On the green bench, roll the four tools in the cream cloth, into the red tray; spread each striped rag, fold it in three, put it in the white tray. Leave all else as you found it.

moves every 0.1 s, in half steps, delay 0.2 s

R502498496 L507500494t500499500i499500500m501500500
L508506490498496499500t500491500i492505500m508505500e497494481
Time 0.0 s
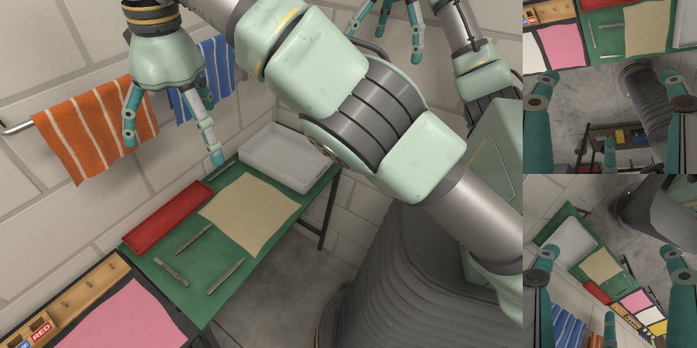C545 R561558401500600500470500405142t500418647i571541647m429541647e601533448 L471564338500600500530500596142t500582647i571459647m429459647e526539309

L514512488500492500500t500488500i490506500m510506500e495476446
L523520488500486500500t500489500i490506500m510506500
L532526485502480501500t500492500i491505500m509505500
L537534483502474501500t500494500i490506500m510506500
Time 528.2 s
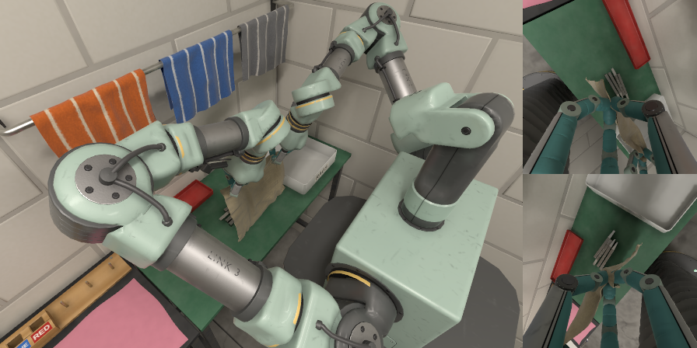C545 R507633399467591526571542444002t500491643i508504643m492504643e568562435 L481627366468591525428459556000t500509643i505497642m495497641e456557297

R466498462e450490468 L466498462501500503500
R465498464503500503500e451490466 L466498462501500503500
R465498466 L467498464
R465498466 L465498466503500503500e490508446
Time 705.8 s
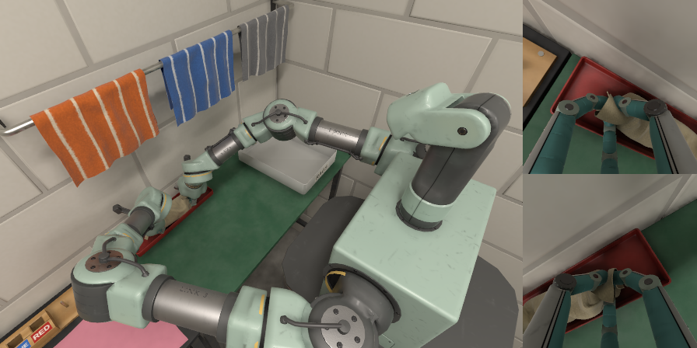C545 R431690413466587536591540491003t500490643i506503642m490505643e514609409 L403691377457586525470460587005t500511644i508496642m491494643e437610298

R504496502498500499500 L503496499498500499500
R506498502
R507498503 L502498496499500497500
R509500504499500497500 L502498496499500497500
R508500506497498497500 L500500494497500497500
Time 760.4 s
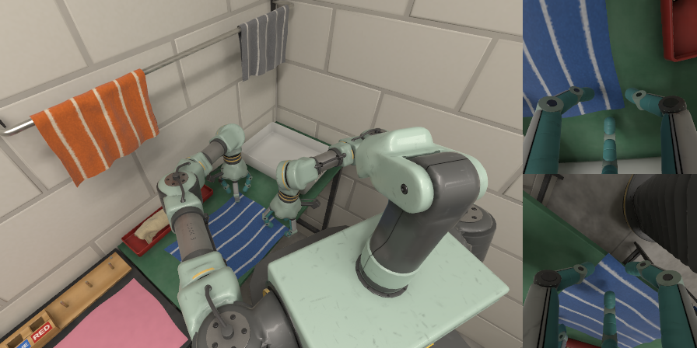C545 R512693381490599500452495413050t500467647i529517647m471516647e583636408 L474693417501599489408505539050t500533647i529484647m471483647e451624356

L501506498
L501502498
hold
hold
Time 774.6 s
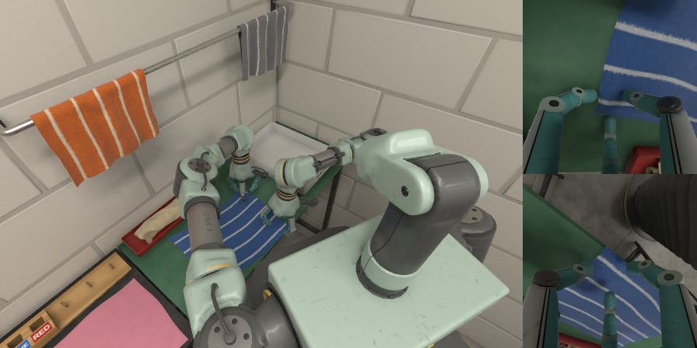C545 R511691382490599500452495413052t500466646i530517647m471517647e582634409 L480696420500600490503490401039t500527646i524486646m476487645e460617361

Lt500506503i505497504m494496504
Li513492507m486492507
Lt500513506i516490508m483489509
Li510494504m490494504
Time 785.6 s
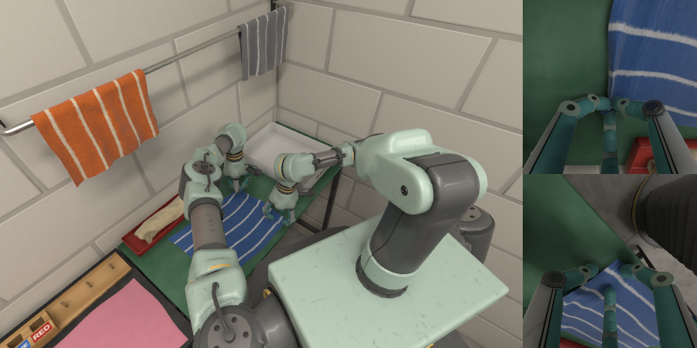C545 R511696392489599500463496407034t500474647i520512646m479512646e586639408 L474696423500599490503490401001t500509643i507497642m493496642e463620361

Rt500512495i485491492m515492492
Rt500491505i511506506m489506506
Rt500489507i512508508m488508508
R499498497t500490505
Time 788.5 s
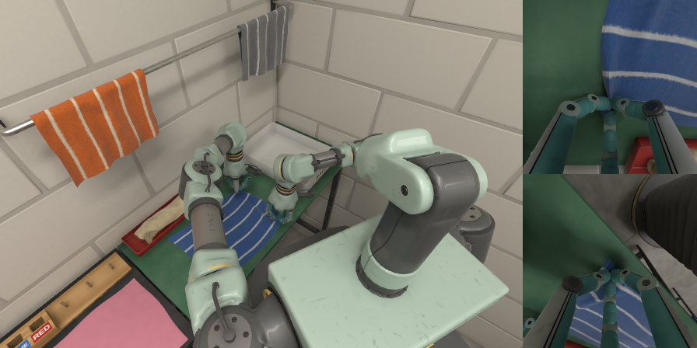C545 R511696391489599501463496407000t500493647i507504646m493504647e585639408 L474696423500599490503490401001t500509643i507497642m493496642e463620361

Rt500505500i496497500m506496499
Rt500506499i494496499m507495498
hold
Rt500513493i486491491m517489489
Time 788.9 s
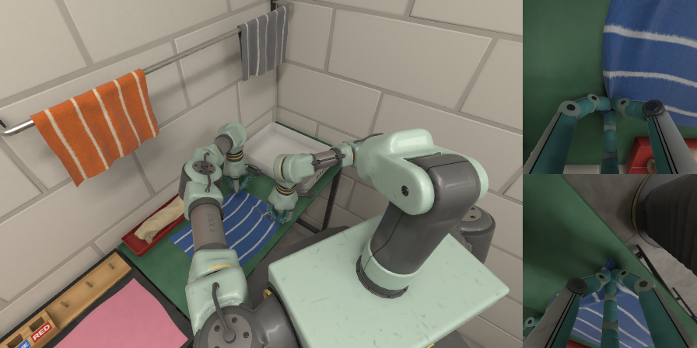C545 R511696391489599501463496407000t500495649i506504648m493505650e585638408 L474696423500599490503490401001t500509643i507497642m493496642e463620361

Rt500526483i471483476m532481474
Rt500535472i462477459m541476456
Rt500535472i461476458m541475455
hold
R502508496t500534473
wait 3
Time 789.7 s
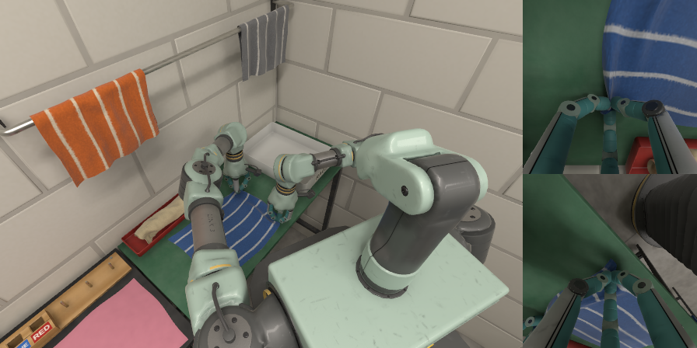C545 R511696391488599501463496407000t500496648i504505648m495504649e585639408 L474696423500599490503490401001t500509643i507497642m493496642e463620361

R501502498
R501494498
R501486498
R502480496t500533474i463476460m540476457
R500480496t500520484i474483475m529482473
Rt500493496i501499493m500499492
R499494497t500474499i522511499m478511498
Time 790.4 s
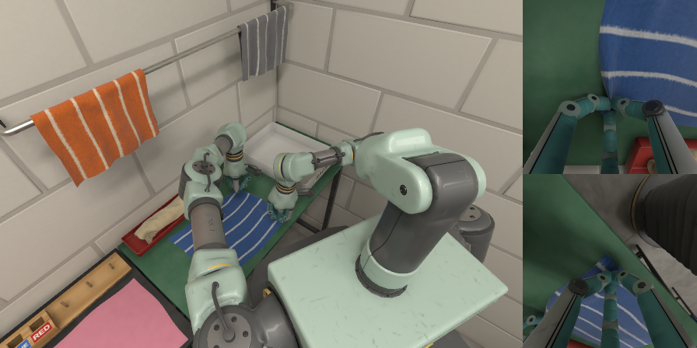C545 R511694391489599500463496407000t500496648i504505648m495504649e585637408 L474696423500599490503490401001t500509643i507497642m493496642e463619361

Rt500472500i524513500m476514499
Rm479513502
hold
hold
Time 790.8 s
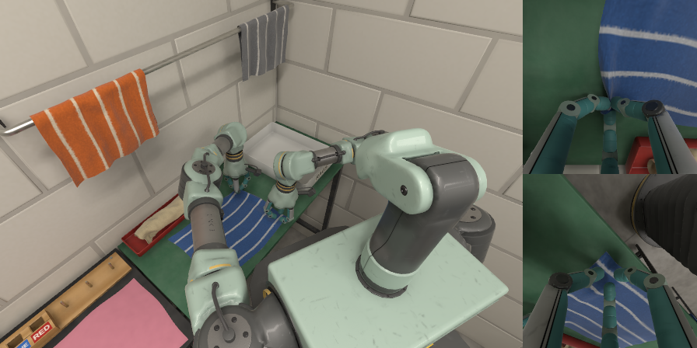C545 R511693391489599500463496407037t500472647i522513646m477513646e585636408 L474696423500599490503490401001t500509643i507497642m493496642e463619361

hold
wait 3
R502500501
R504504506
R504506506498500499500
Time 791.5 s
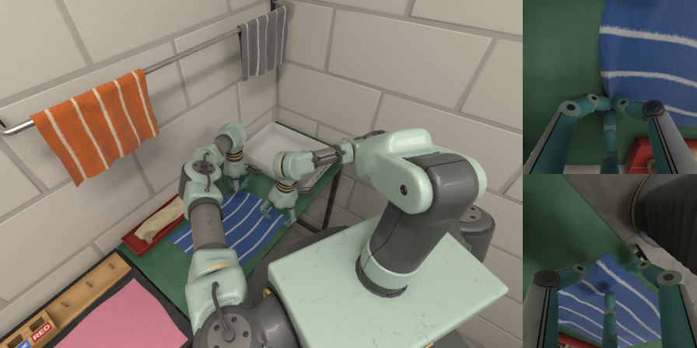C545 R511693391489599500463496407052t500466647i529517646m471517647e585636409 L474696423500599490503490401001t500509643i507497642m493496642e463619361

R503506503
R502506501
R501506498
hold
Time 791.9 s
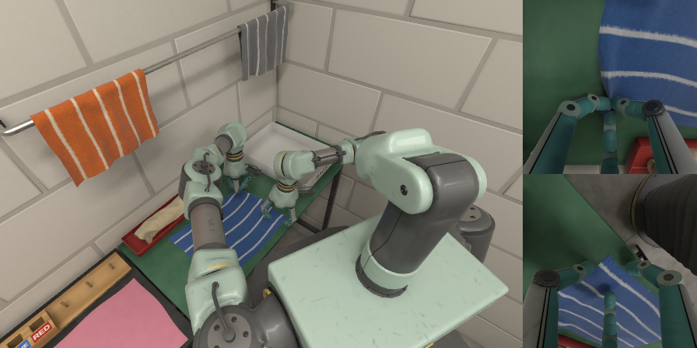C545 R511695392489599499463495407052t500466647i529517646m471517647e586637408 L474696423500599490503490401001t500509643i507497642m493496642e463619361

hold
hold
hold
R499500497
R499504497
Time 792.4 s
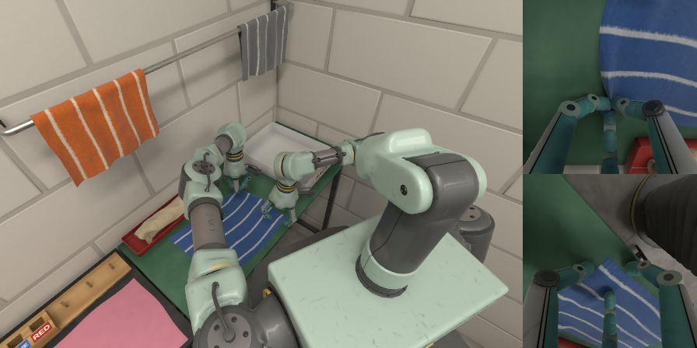C545 R511696392489599499463495407052t500466647i529517646m471517647e586638408 L474696423500599490503490401001t500509643i507497642m493496642e463619361

R499506497
R499506497
R499508497
R499506497
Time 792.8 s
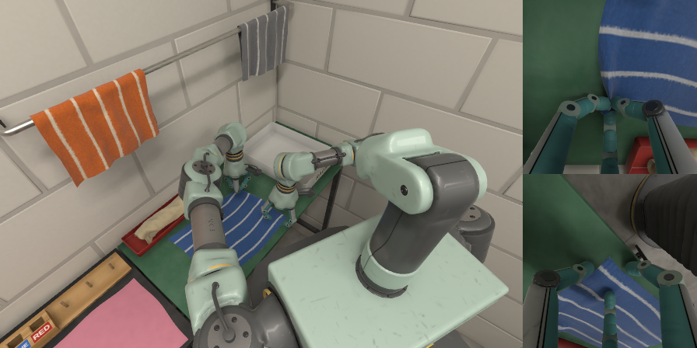C545 R511696392489599499463495407051t500466647i529517646m471517647e586638408 L474696423500599490503490401001t500509643i507497642m493496642e463619361

Ri501501501
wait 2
Rt500505500i497499501m505497500
hold
Ri497498501
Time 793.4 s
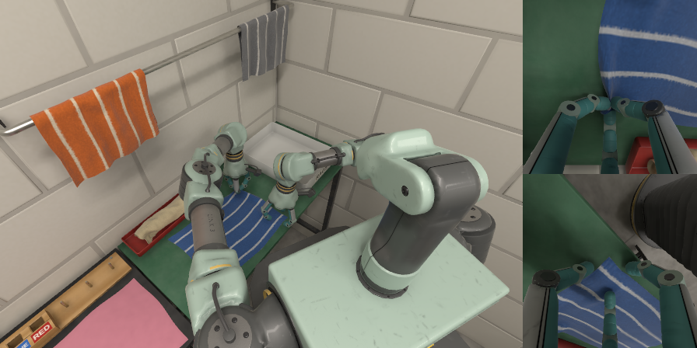C545 R511696392490599499463496407051t500466646i529517646m471517647e586638408 L474696423500599490503490401001t500509643i507497642m493496642e463620361

Rt500505500i497498501m505497500
Ri497498501m505497500
Rt500504500i497498501m505497500
Rt500504501i497498501m505497500
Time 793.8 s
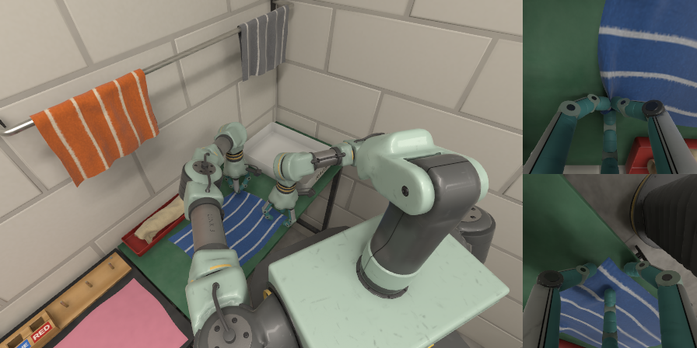C545 R511696392490599499463495407039t500473646i526515646m478513647e586638408 L474696423500599490503490401001t500509643i507497642m493496642e463620361

Rt500504501i497498501m505497500
Rt500505500i497498500m505497499
Rt500506500i496497500m505497500
Rt500506500i496497500m505497500
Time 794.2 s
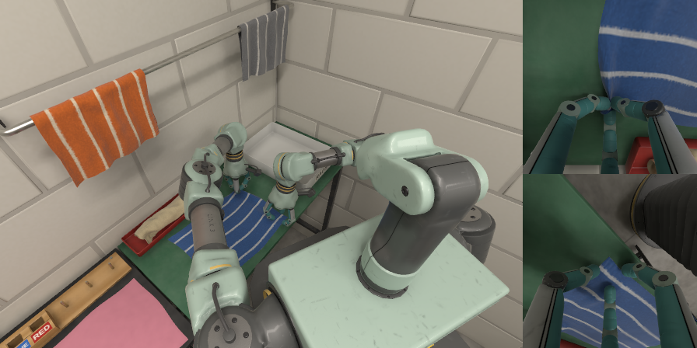C545 R511696392490599499463496407031t500476647i523513647m482510647e586638408 L474696423500599490503490401001t500509643i507497642m493496642e463620361

Rt500505500
Rt500505500i497498501m505497500
Rt500505500i497498501m505497500
Rt500505500i497498501m505497500
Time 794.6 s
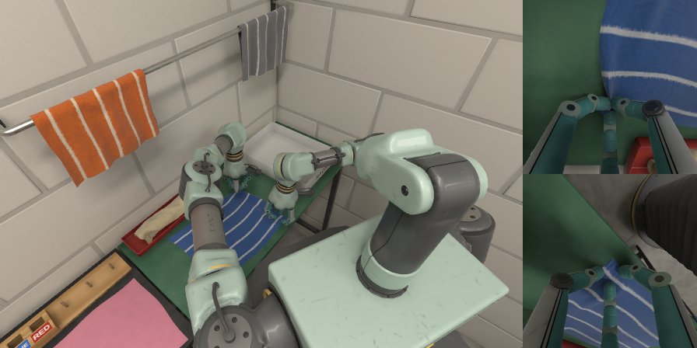C545 R511696392489599500463496407018t500484647i518511646m488507647e586638408 L474696423500599490503490401001t500509643i507497642m493496642e463620361

Rt500505500i496498500m505497499
Rt500505500i496498500m505497499
Rt500505500i496498500m505497499
Rt500504500
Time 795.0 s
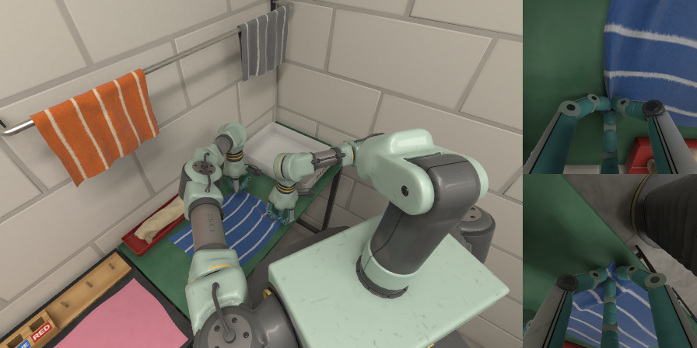C545 R511696392489599499463496407008t500489646i515508646m493504647e586638408 L474696423500599490503490401001t500509643i507497642m493496642e463620361

Rt500505500i497498500m504497500
Rt500505500i496498500m505497500
Rt500505499i496498500
Rt500507499i496498500
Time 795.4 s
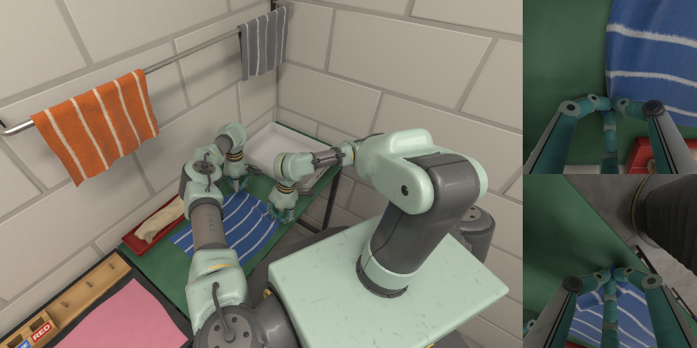C545 R511696392489599500463496407001t500493648i511506647m496503648e586638408 L474696423500599490503490401001t500509643i507497642m493496642e463620361

Ri495498500
Ri495497500
Ri494497499
Ri493496499
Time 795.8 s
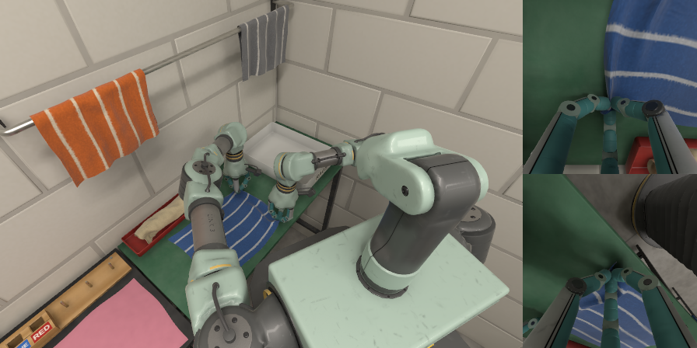C545 R511696393489599500463496407000t500494649i509505648m496505649e586638408 L474696423500599490503490401001t500509643i507497642m493496642e463620361

Ri493495498
Ri492495498
Rt500512494i488493493m513491492
Rt500525485i474485479m528482477
Rt500534474i464479463m539476460
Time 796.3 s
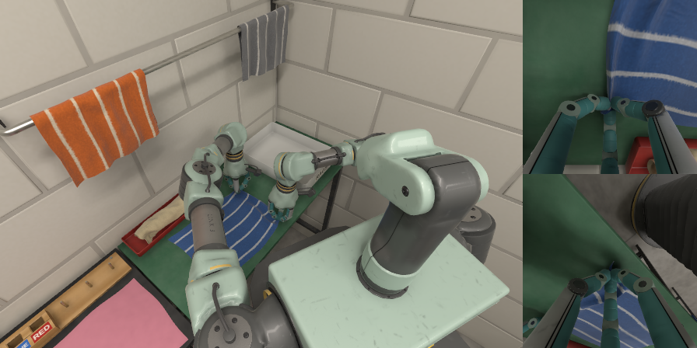C545 R511696392489599500463495407000t500494649i506503649m495504650e586638408 L474696423500599490503490401001t500509643i507497642m493496642e463620361

Rt500536471i462478458m541475454
Ri462478459m541475455
Rt500535472
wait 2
R502494496
R500492496
R500484496
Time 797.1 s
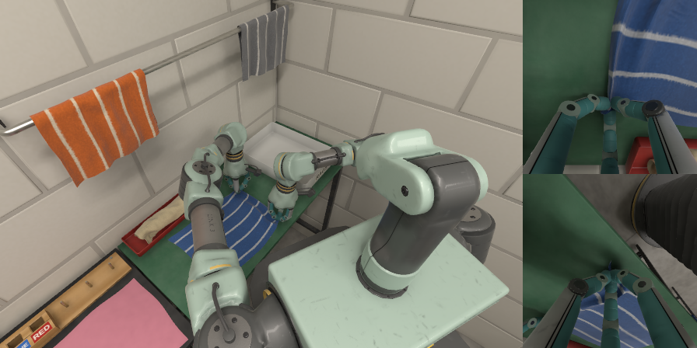C545 R511696392489599499463495407000t500496648i506503648m496505649e586638408 L474696423500599490503490401001t500509643i507497642m493496642e463620361

R498480495t500530478i466481468m536477464
R498474495t500525484i472484477m530480474
R499474493t500520488i479488484m523484481
Rt500523486i475485480m527482477
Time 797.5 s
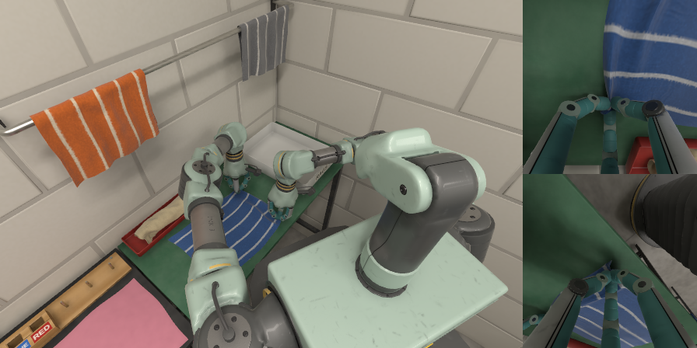C545 R511693392489599499463495407000t500496648i506504648m496505649e585636409 L474696423500599490503490401001t500509643i507497642m493496642e463619361

Rt500526483i471483476m531480473
R499496497t500529480i468481471m534478468
Rt500500498i497499498m501497497
Ri498499499
hold
